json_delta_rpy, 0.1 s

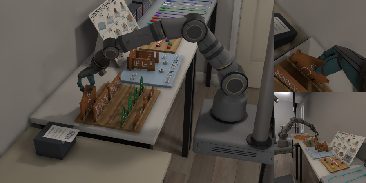R 616 114 949, 0 0 -100, 100 -1 0, 10, tips 13 29 104, 17 51 105, 3 52 105. Base. Camera 52 1358 1734, 24 -83 -51, -96 -26 -2

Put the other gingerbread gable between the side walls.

{"arm": {"grip": 0.04, "thumb": {"thumb_x": -0.3, "thumb_y": 2.1, "thumb_z": 0.6}, "index": {"index_x": 0.0, "index_y": -2.1, "index_z": 0.3}, "middle": {"middle_x": 0.0, "middle_y": -2.9, "middle_z": 0.3}}}
